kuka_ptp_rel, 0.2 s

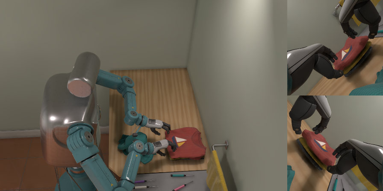R joints 46 48 -64 128 -8 -65 65, 523 -156 863, 49 1 -87, 85 22 48, 42, tips 15 19 124, 21 75 125, 4 75 125. L joints 65 15 -87 110 -10 -89 77, 520 -24 863, 49 1 -87, -86 19 -48, 42, tips 15 -18 125, 21 -76 125, 4 -75 125. Torso joints 248. Base. Camera 241 -1049 2220, 11 70 -71, 99 -14 2

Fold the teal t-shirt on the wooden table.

R: PTP_REL {A1 3.19, A2 0.92, A3 1.49, A4 2.15, A5 8.84, A6 -3.41, A7 -2.85}
R: GRIP(46.7)
R: SET_thumb({thumb_x -0.1, thumb_y -1.1, thumb_z 0.0})
R: SET_index({index_x 0.0, index_y 1.0, index_z 0.0})
R: SET_middle({middle_x 0.0, middle_y 1.0, middle_z 0.0})
L: PTP_REL {A1 1.54, A2 0.12, A3 3.20, A4 2.19, A5 6.71, A6 -2.44, A7 -2.64}
L: GRIP(46.5)
L: SET_thumb({thumb_x -0.1, thumb_y 1.7, thumb_z 0.0})
L: SET_index({index_x 0.0, index_y -1.3, index_z 0.0})
L: SET_middle({middle_x 0.0, middle_y -1.6, middle_z 0.0})
